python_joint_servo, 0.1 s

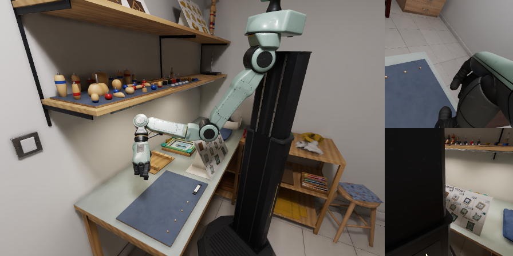R joints 32 26 78 38 -105 -84, 579 -169 198, -4 1 -100, 47 88 -1, 23, tips 23 27 129, 23 86 130, 7 53 89, -13 49 80. Torso joints 820. Base. Camera 817 539 741, -53 -76 -38, -82 57 3
arm.servo_j([0.554, 0.449, 1.356, 0.659, -1.832, -1.459])
arm.gripper.move(0.023)
arm.move_thumb(0.023, 0.027, 0.129)
arm.move_index(0.023, 0.086, 0.130)
arm.move_middle(0.007, 0.053, 0.089)
arm.move_ring(-0.013, 0.049, 0.080)
torso.move(0.820)
base.move(0.000, 0.000, 0.000)

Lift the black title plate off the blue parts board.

arm.servo_j([0.555, 0.449, 1.355, 0.661, -1.831, -1.460])
arm.move_thumb(0.023, 0.026, 0.129)
arm.move_index(0.023, 0.086, 0.131)
base.move(-0.040, -0.002, 0.104)
